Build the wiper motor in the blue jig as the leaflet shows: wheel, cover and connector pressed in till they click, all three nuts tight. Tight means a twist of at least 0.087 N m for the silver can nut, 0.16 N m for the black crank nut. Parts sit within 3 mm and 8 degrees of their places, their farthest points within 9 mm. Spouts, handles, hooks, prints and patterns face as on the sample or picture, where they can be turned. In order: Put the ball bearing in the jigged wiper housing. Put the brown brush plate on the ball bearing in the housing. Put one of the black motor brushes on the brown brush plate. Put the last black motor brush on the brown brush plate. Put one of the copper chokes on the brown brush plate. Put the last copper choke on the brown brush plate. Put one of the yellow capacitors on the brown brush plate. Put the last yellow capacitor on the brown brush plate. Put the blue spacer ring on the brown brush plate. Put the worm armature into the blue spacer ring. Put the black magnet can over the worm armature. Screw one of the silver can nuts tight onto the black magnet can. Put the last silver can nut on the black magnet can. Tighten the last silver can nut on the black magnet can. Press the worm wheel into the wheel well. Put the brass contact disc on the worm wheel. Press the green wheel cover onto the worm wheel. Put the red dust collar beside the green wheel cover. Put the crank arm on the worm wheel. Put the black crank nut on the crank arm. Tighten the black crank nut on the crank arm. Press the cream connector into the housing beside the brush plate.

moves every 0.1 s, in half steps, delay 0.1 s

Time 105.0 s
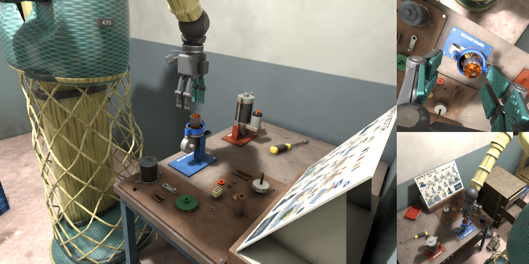C526 R496565436500600501541499591067e445428362

R463508467500456500500
R456514462498450500500
R447518454498438500500
R440520449500430502500
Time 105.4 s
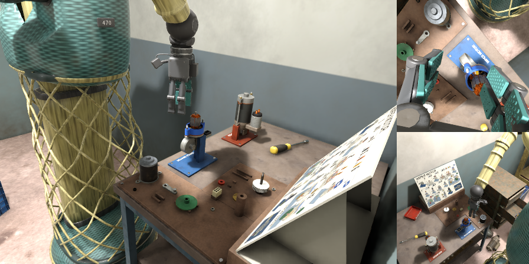C526 R487567429500600500507500600067e437430354

R447520454500438502500
R459516465500450500500
R466516472498458500500
R468520474498462500500
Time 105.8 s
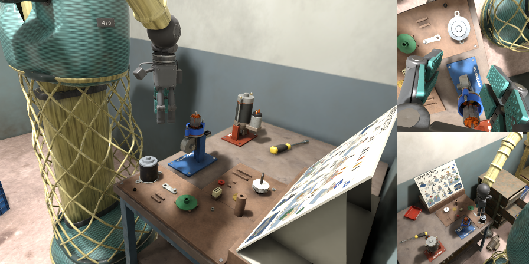C526 R478571421500600500467500594067e429431347

R468528474500462502500
R468536472500464502500
R470552473500466500500
R474570477498468500500
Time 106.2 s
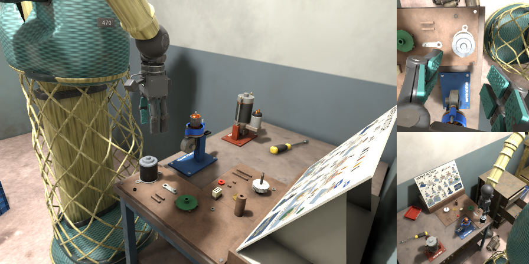C526 R471579415500600501443499582067e426436343

R482582485498478500500
R491584492500488500500
R496570497e525560494
R498548500e515546495
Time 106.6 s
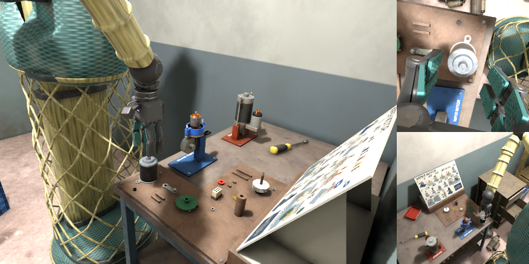C526 R468596413499600500433499575067e432448342

R500522500e507526497
hold
hold
R500500502
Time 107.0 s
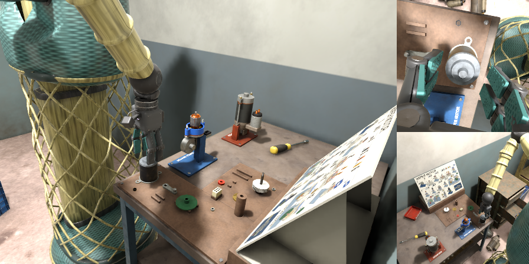C526 R468599413500600500434500575067e433451342

hold
hold
hold
R500498502
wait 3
R502514502
